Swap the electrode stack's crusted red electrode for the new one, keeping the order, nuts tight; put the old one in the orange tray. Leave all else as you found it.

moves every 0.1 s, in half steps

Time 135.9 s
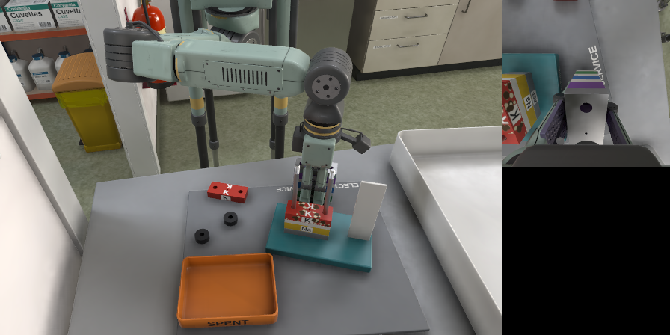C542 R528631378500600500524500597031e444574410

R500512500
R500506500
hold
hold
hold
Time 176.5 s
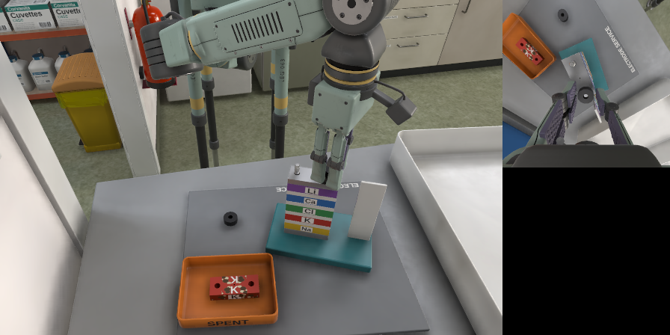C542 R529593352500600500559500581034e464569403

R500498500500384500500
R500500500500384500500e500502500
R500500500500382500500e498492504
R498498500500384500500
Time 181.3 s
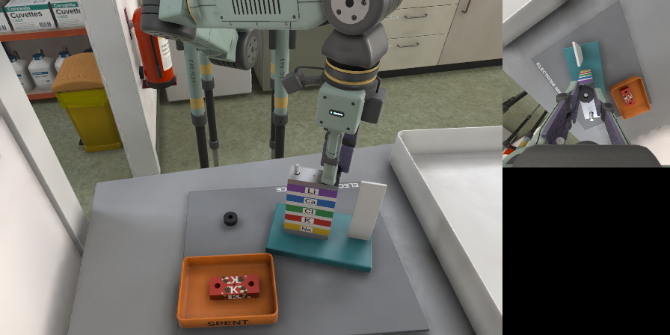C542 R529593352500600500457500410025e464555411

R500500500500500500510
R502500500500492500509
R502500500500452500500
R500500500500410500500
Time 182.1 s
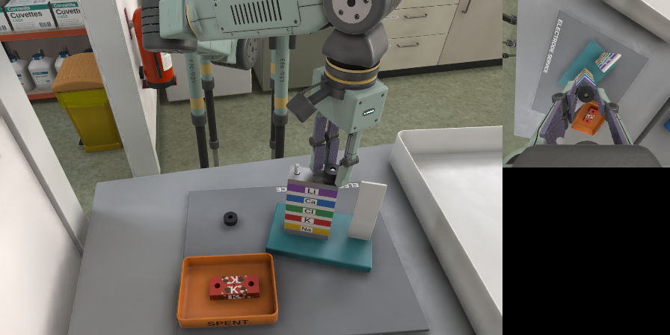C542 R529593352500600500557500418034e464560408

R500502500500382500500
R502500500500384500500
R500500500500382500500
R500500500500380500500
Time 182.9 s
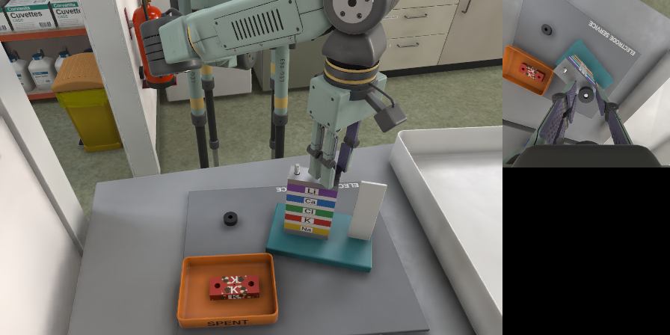C542 R529593352500600500583500555034e464568404

R500500500500380500500
R500498502500382500500
R500500500500384500500e500504498
R500502500500384500500e497490506
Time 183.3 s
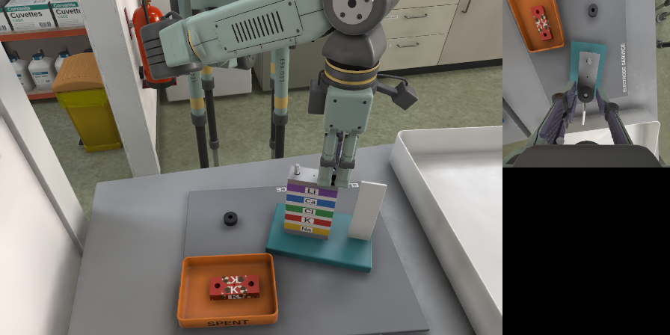C542 R529593352500600500504500600034e464569403

R498500500500382500500
R500500500500382500500
R500500498500380500500e500500500
R500500500500382500500e500492504
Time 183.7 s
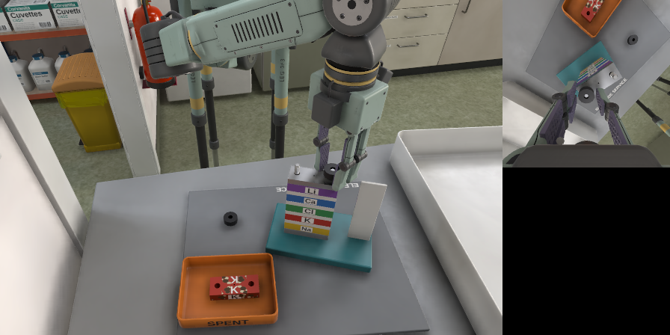C542 R529593352500600500436500577034e464569403

R500498502500382500500
R500502500500382500500e500506498
R500502498500382500500e498492504
R500500500500382500500
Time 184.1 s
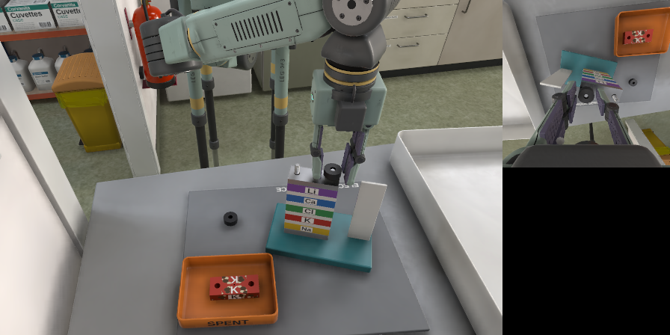C542 R529593352500600500400500504034e464568404

R500498500500382500500
R500500498500390500500
R500500500500430500500
R500500500500474500480
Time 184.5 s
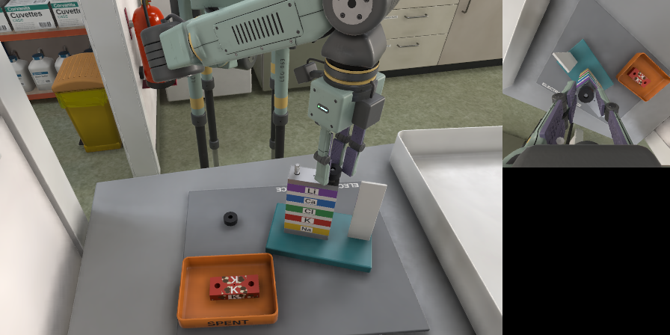C542 R529593352500600500423500436034e464570403

R500500500
R500500500500510500500
R500500500500548500500
R500500500500590500500
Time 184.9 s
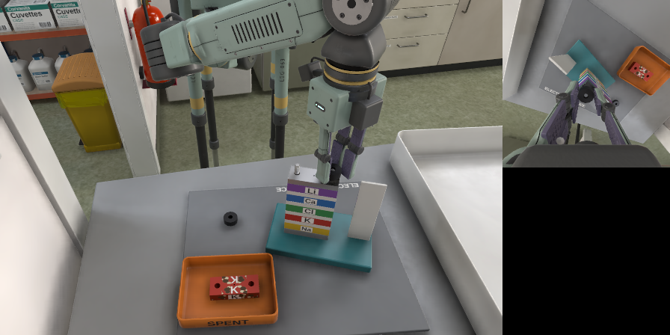C542 R529593352500600500416500447025e464570403

R500500500500612500500
R500500500500618500500
R500500500500618500500
R500500500500620500500
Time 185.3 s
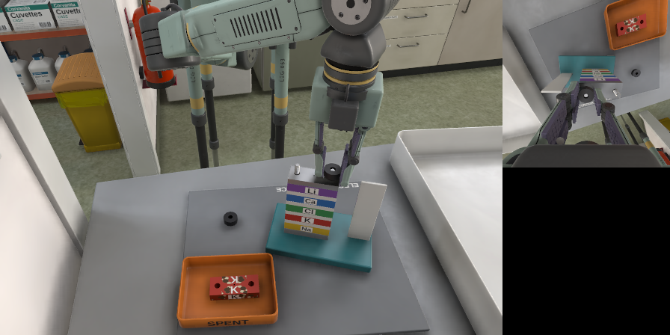C542 R529593352500600500406500534025e464566404

R500500500500620500500
R500500500500618500500
R500500500500620500500
R500500500500618500500
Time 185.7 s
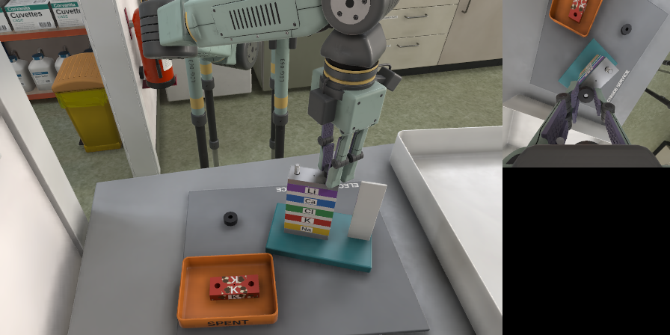C542 R529593352500600500463500593025e463562407

R500500500500618500500
R500500500500618500500
R500500500500620500500e501492504
R500500500500616500500
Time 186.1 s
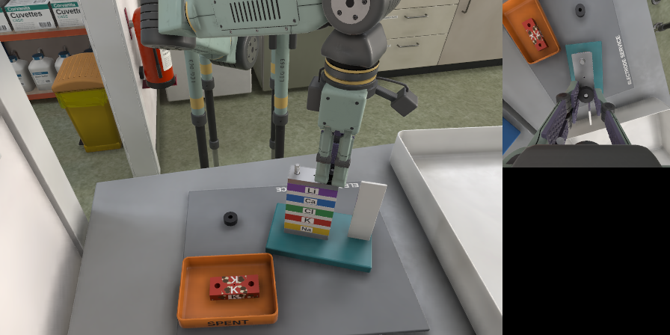C542 R529593352500600500544500590025e463559409

R500500500500618500500e500504498
R500500500500618500500
R500500500500620500500e502496502
R500500500500618500500e500502498
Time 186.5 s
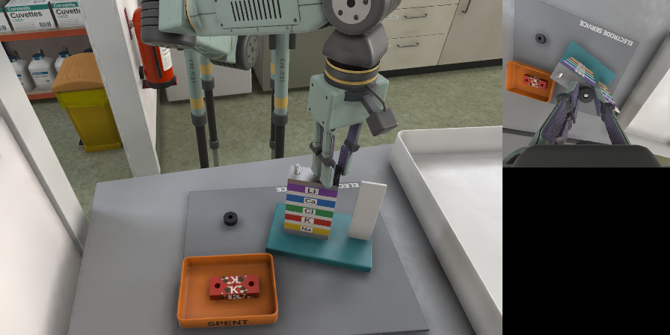C542 R529593352500600500596500527025e464558409

R500500500500620500500
R500500500500618498500e498504498
R500500500500618498500
R500500500500618498500e498506498
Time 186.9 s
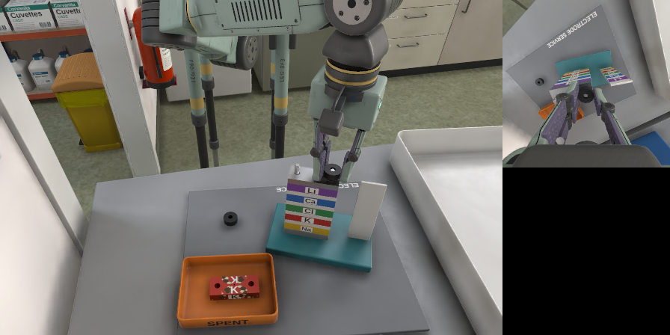C542 R529593352500600500585500447025e464558409

R500500500500616498500e496506498
R500500500500618498500e498502500
R500500500500620500500e498502500
R500500500500618500500
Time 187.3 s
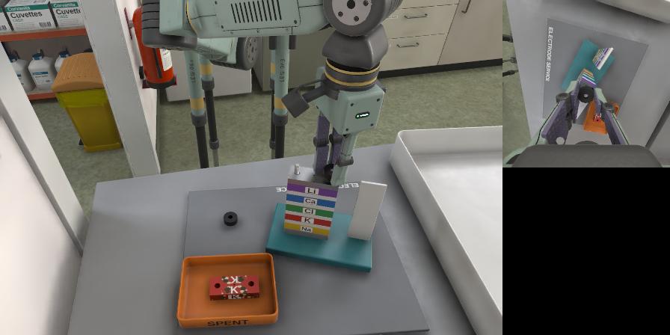C542 R529593352500600500517500402025e464559409

R500500500500618500500
R500500500500610500500
R500500500500572500500
R500500500500530500500
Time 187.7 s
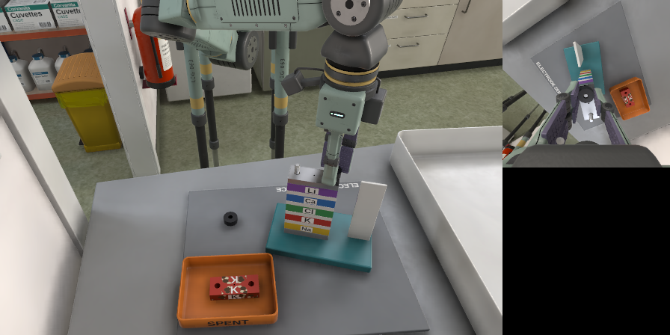C542 R529593352500600500457500410025e464555411

hold
hold
R500500500500500500510
R500500500500492500509e497508496
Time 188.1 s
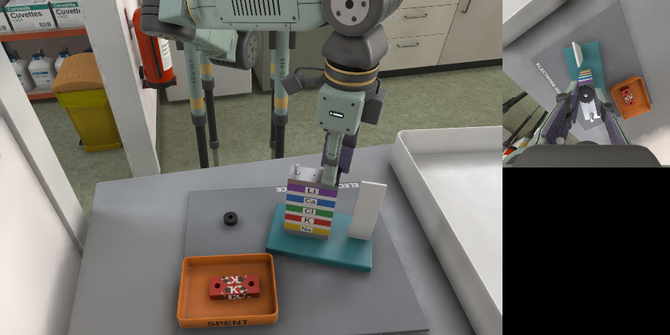C542 R529593352500600500456500410025e464555411

R500500500500452500500e495516491
R500500500500410500500
R502500500500386500500
R500500500500382500500
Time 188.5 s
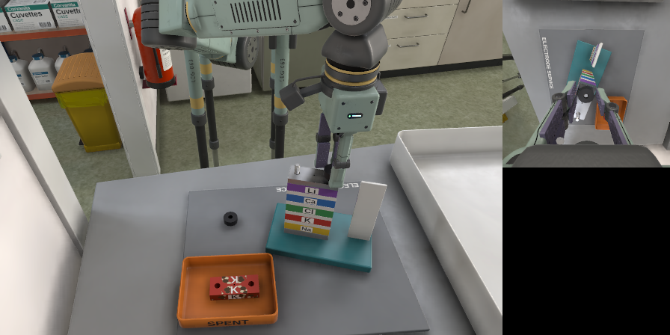C542 R529593352500600500518500402034e464559408

R500500500500382500500
R500500500500384500500
R502500500500382500500
R502502500500382500500
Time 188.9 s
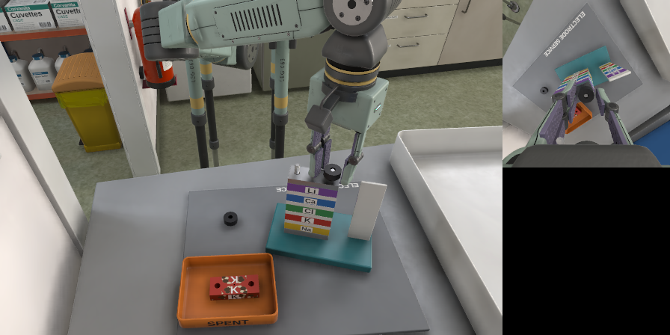C542 R529593352500600500579500438034e464563406

R500500500500382500500
R500500500500380500500
R500500502500382500500
R500502502500384500500e501524490
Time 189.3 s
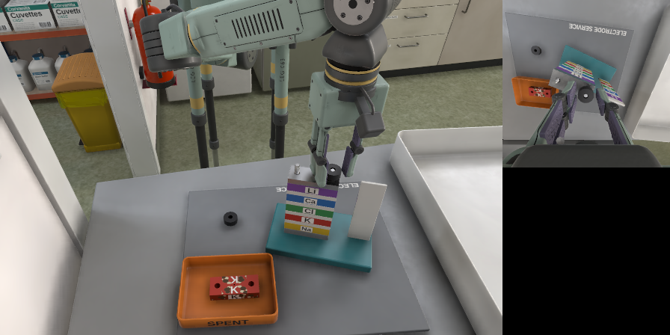C542 R529593352500600500596500527034e464567404

R500500500500382500500
R500500500500382500500e500500500
R500500500500382500500
R498498502500382500500
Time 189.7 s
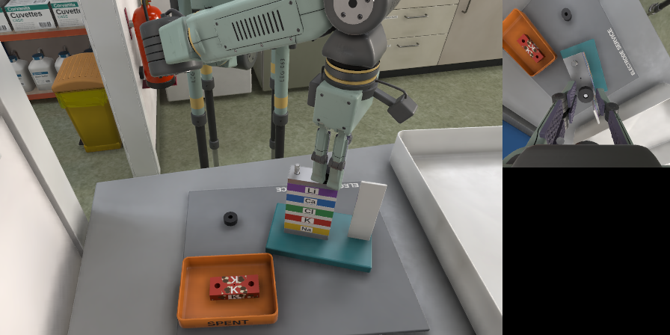C542 R529593352500600500544500590034e464568403

R500502500500380500500e498496502
R500500500500382500500
R500498500500382500500
R500500500500382500500e500506498
